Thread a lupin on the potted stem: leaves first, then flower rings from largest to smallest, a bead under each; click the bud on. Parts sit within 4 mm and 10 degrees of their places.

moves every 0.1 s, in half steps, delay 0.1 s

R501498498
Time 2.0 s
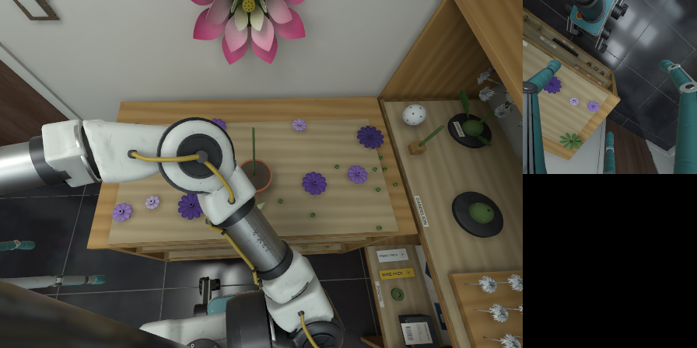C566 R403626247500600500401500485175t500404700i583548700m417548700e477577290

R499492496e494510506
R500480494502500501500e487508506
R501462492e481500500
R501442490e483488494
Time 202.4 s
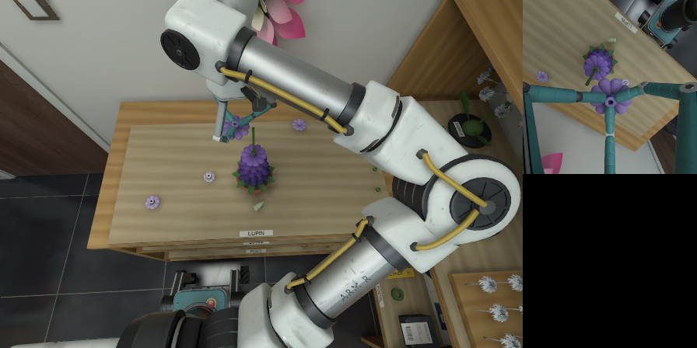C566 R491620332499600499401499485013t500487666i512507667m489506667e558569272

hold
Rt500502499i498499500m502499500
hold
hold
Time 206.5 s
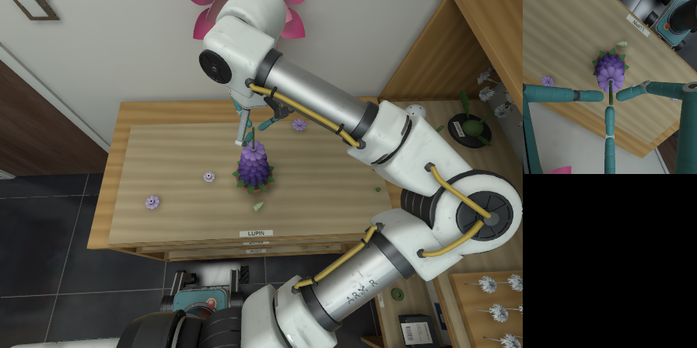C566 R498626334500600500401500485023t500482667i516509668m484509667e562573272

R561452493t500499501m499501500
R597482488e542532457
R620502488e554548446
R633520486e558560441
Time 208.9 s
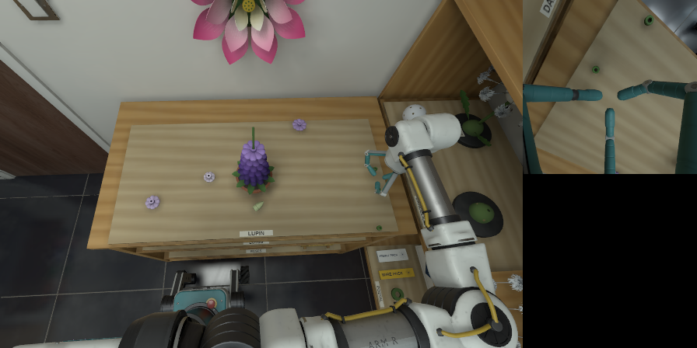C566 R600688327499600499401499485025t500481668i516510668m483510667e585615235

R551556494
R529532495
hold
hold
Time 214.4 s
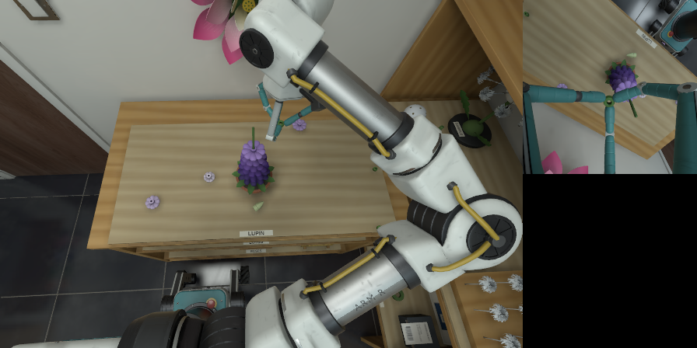C566 R507621333501600500401501485012t500486667i510506667m489506667e564578271

R434476501
R464486501t500502499i498500500
hold
hold
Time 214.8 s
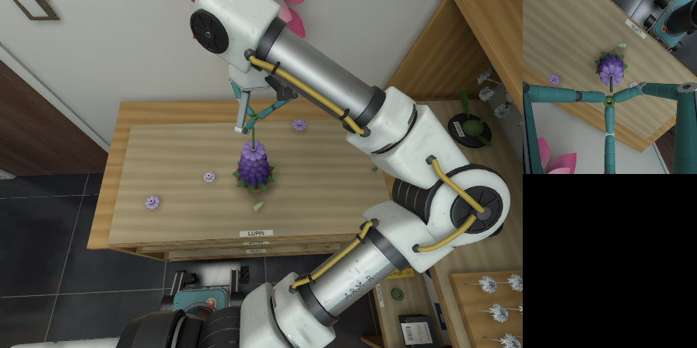C566 R497617334500600500401500485012t500487667i510506668m489506667e560575275

R497498497
hold
R497502497
R497516497
R497534497
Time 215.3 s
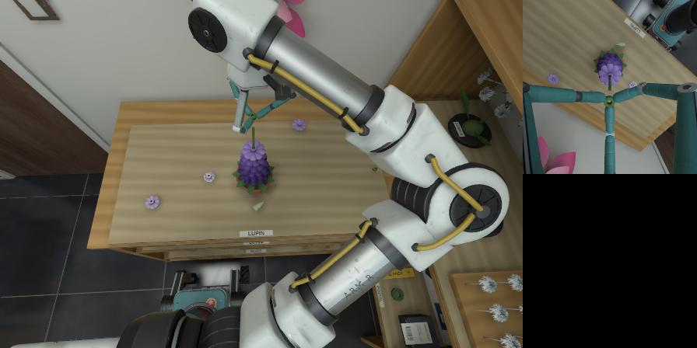C566 R497617334500600500401500485012t500487667i510506668m489506667e560575275

R497546497
R497550497
R497542497
R497538495e510514495
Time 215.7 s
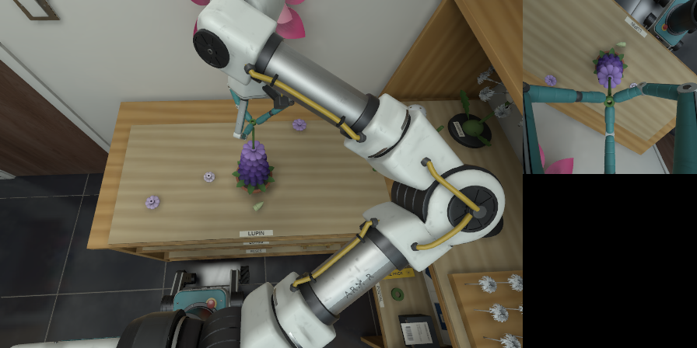C566 R497625334500600500401500485012t500487667i510506668m489506667e562579275

R497546497
R499562497
R498586499
R498600499
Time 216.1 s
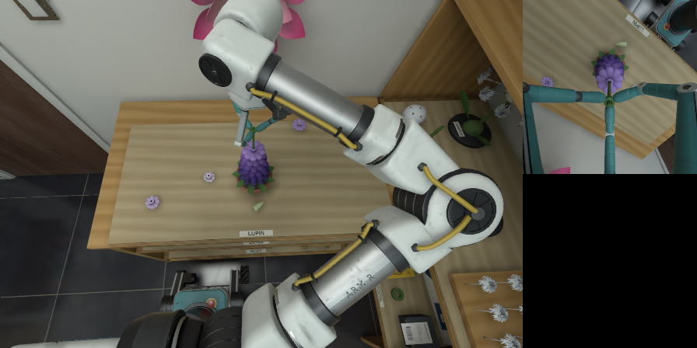C566 R497633334500600500401500485012t500487667i510506668m489506667e564582275

R497596497
R497578497i497499498
R497548497e509522497
Re506508496
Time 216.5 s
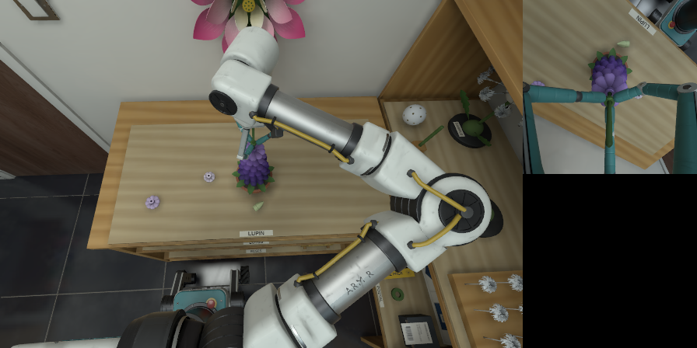C566 R497648334500600500401500485012t500487667i510506668m489506667e566588275

hold
hold
hold
hold
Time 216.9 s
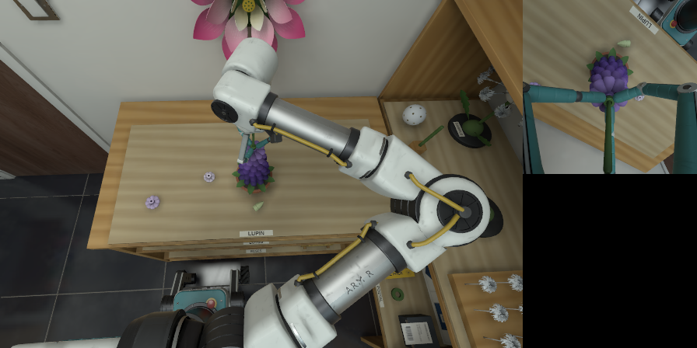C566 R497650333500600500401500485012t500487667i510506667m489506667e566588275

R498484499t500501500i499499500m501499500
R498466499t500500501i499500500m500500501
R496434499t500499500i501501500m499501500
R497408497t500498499i501501499m498501499
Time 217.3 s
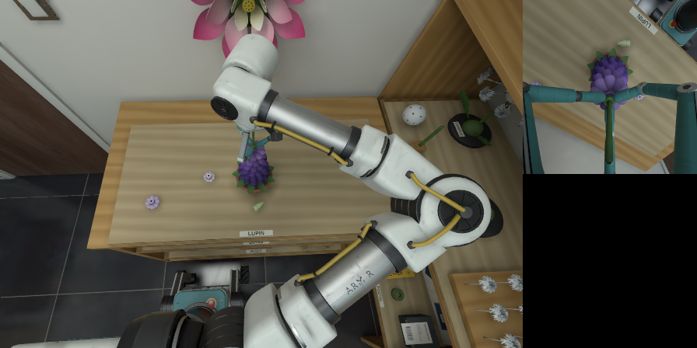C566 R497646334500600500401500485014t500486668i511507668m489506668e566586275

R497384497t500497499i502501499m498501499e484456497
R498372499t500497500i503501500m497502500e480450497
R504382506t500496500i506503500m496503500e478454501
R513402517m496502500e482468504
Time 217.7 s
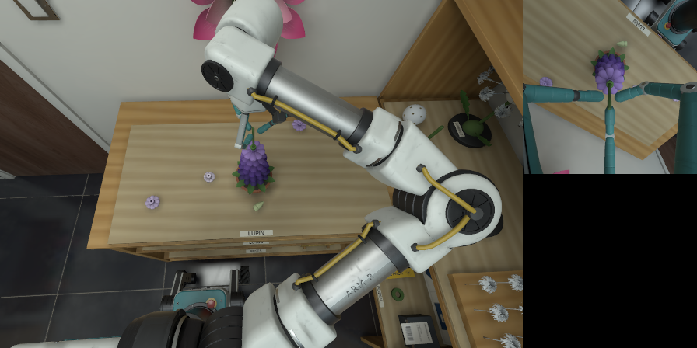C566 R497627334500600500401500485021t500482667i514508667m485509667e562579275

R532438542t500498500e486486510
R551468568t500499501e489500515
R567502590
R576528599
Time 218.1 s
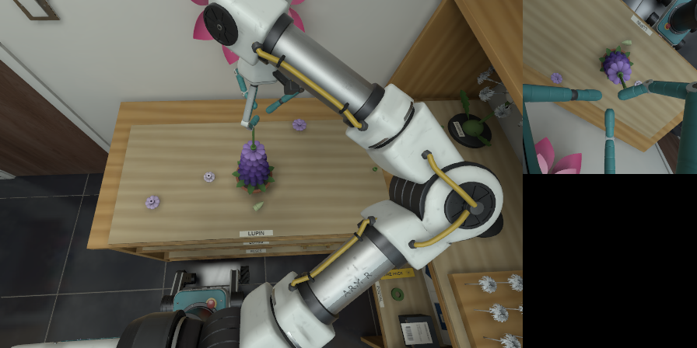C566 R504620343500600500401499485027t500480667i517510667m483510667e560577277

R576556599
R572576594
R566594587e498542525
R561606582
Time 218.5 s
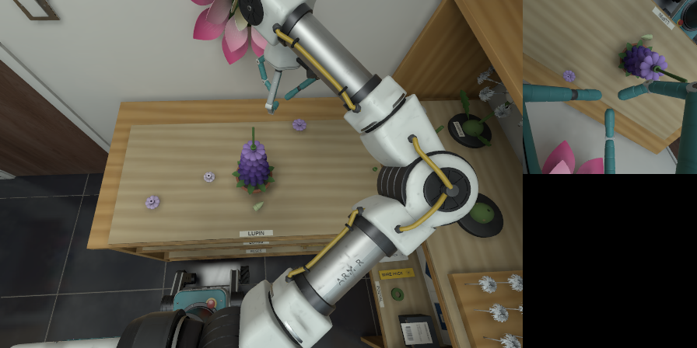C566 R516631359499600499401499485027t500480668i517510667m483510667e558583282

R559612575
R556618572
R553620568e490548530
R550622565
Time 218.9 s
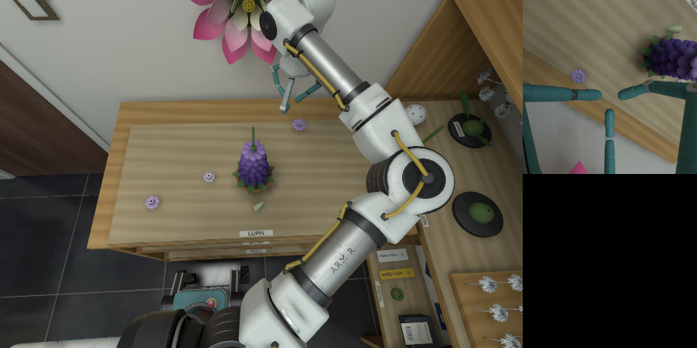C566 R525650372500600499401499485027t500480668i517510667m483510667e557590287

R549624563
R547626562
R547628560
R544626559e464558545
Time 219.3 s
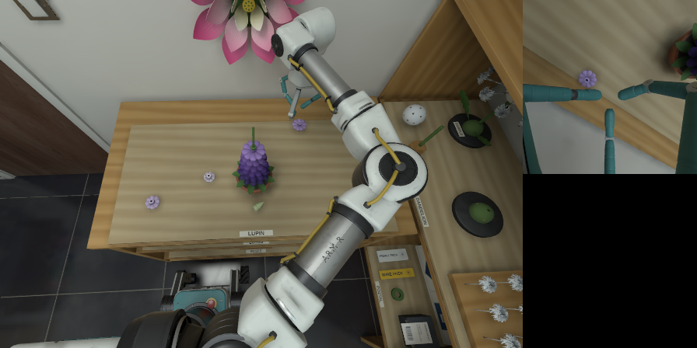C566 R533671383500600499401499485027t500480668i517510667m483510667e554599293

R543622554e456554549
R538612551
R533594541
R523570531
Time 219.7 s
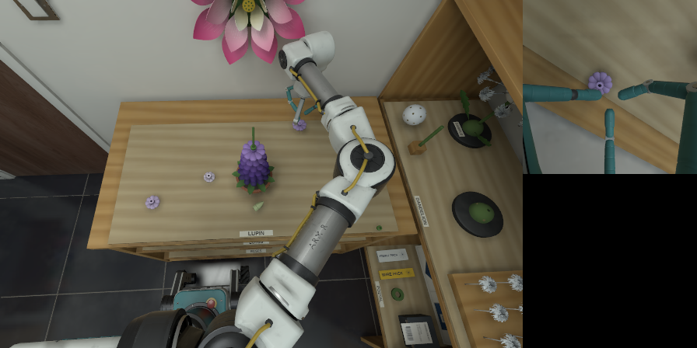C566 R539690392500600499401499485027t500480668i517510667m483510667e547607300

R513542517
hold
hold
hold
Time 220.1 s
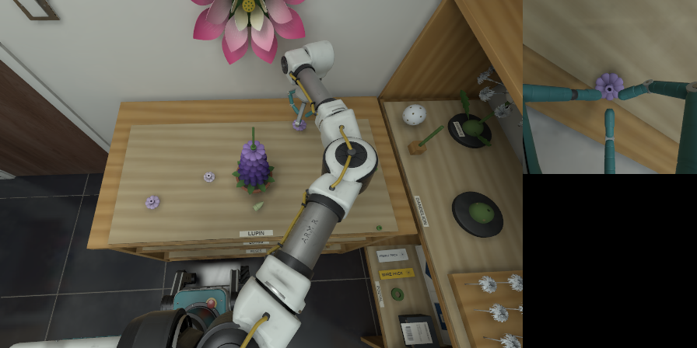C566 R541696394500600500401500485027t500480668i517510667m483510667e544610302

hold
R499510496
R499522496
R499540496
R499550497
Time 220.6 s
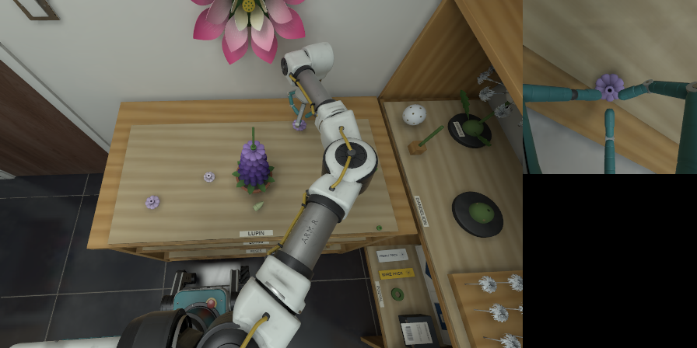C566 R542697394500600500401500485027t500480668i517510667m483510667e544611302

R497550497
R497542497
R497526497
hold
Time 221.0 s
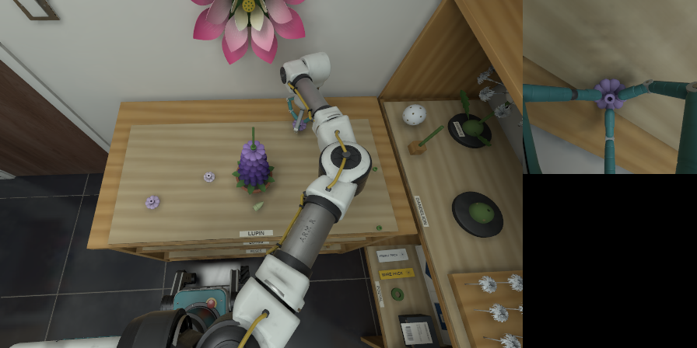C566 R542706394500600500401500485027t500480668i517510667m483510667e543616303

hold
hold
Rt500504501i496498500m504498500
hold
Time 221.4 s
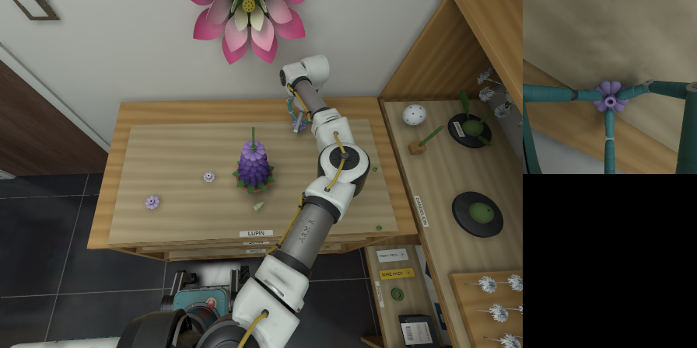C566 R542707394500600500401500485026t500481667i517510667m483509667e543616303

Ri496498500m504498500
Rt500504501i496498500m504498500
Ri496497500m504498500
Rt500504501i501500500m504498500
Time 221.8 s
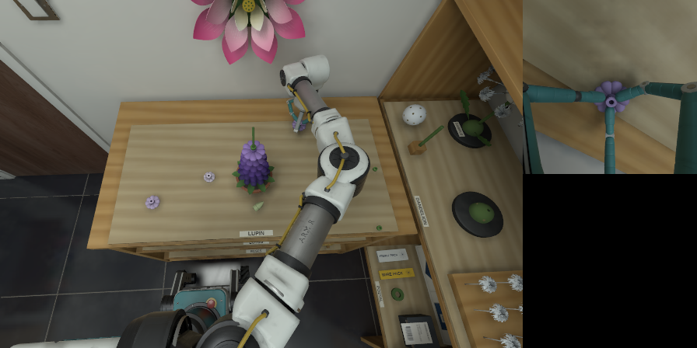C566 R542707394500600500401500485015t500487667i513508668m488507667e543616303

Rt500504501i501500500m500501500
Rt500504501m499500500
Rt500499500i497498499m502499499
Rt500499499i495497498m504497498
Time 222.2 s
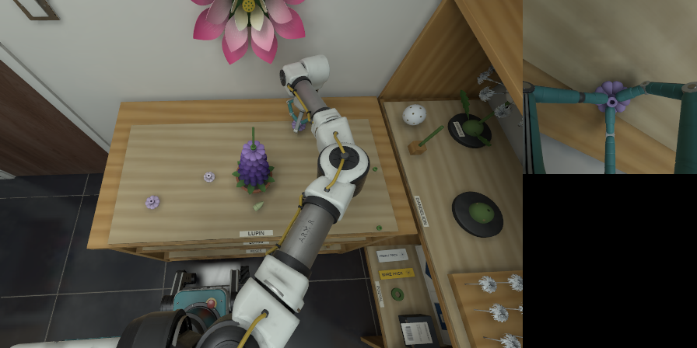C566 R542707394500600500401500485013t500491667i514508667m488507667e543616303

R499494497
R499478497i497498499m504499499
R497454495e500478500
R491422489e511464493
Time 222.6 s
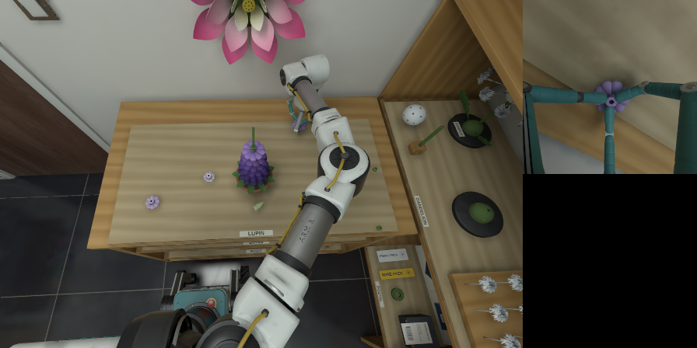C566 R542706394500600500401500485012t500489666i513507667m489505667e543616303

R484396478e521450482
R475378466e530444472
R467368455e535440465
R461364447e535442463
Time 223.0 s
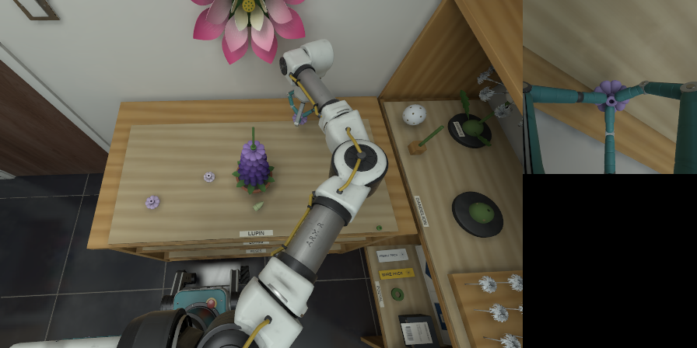C566 R539690391500600500401500485012t500489666i513507667m490506667e547608299

R458364444e532444462
R456366441e527448465
R453366438e522450467
R452368435e519454468
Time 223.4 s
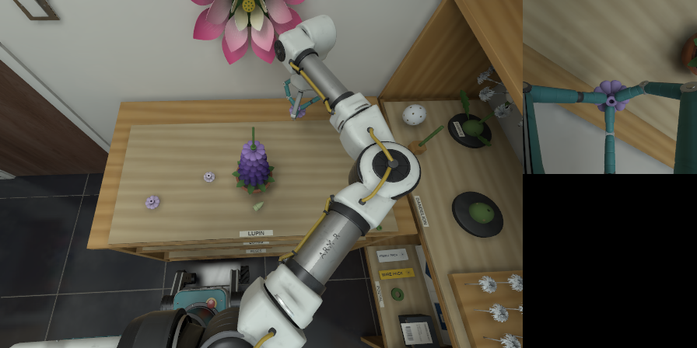C566 R533669383500600501401500485012t500489666i513507667m490506667e554598293

R449372432e514454471
R446378429e513454468
R443384424
R437388418
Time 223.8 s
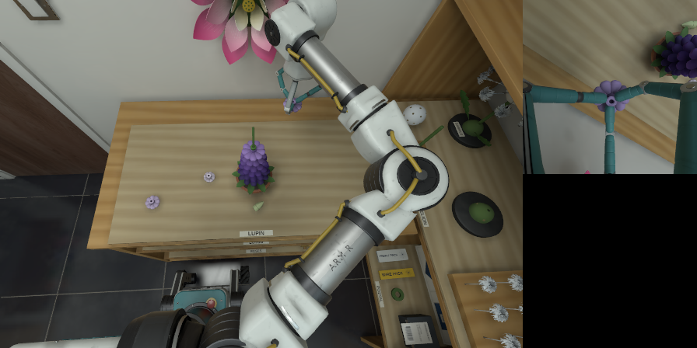C566 R524646371500600501401500485012t500489666i513507667m490506667e558588285

R433396412
R430402407
R426410401
R423418396e508466469
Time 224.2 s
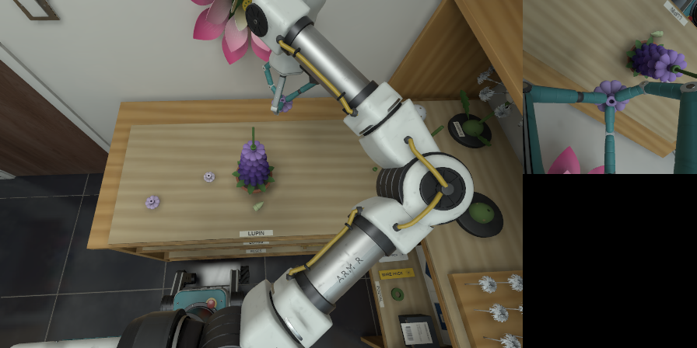C566 R515632358500600501401500485012t500489666i513507667m490506667e560584281

R423428396e505466472
R424438399e503466473
R433450410
R445464427
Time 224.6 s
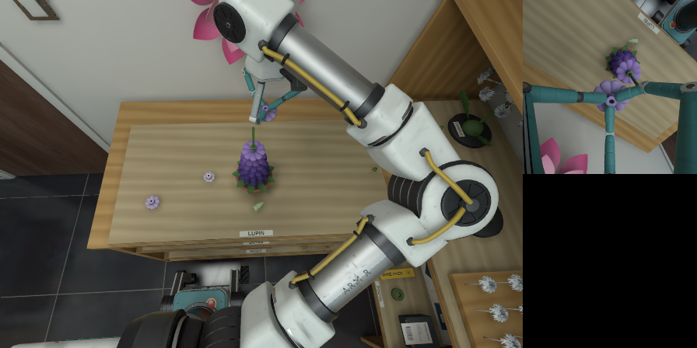C566 R503621342500600501401501485012t500489666i513507667m490506667e560578277

R460476449t500501500i496500498
hold
hold
R496496494i497499499
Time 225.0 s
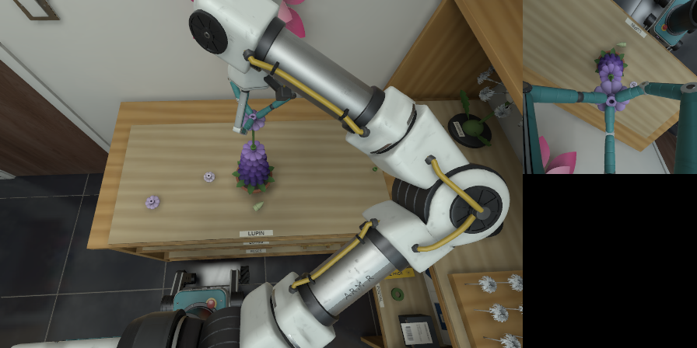C566 R497617334500600500401500485012t500489667i512508667m490506667e560575275

hold
hold
R498512499
R499526502
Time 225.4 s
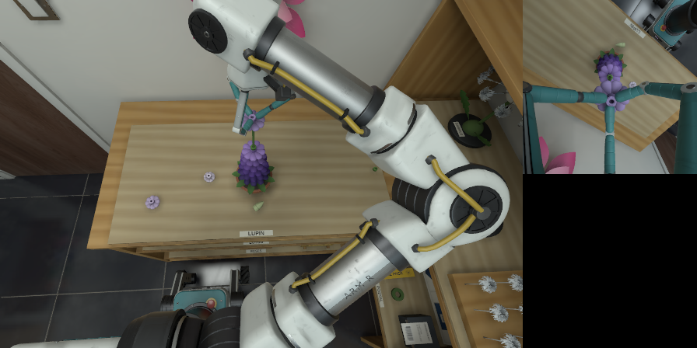C566 R497618334500600500401500485012t500489667i513508667m490506667e560575275

R501536503
R499534502i497498499
R498528499
R496526499
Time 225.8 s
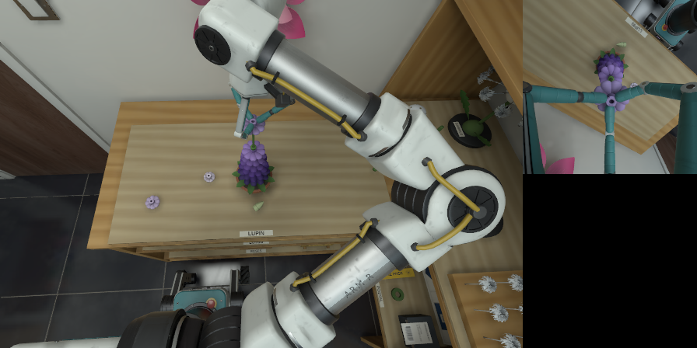C566 R497623334500600500401500485012t500489667i513507667m490506667e561578275

R497528497
R499532497i496499498
R499524497
hold
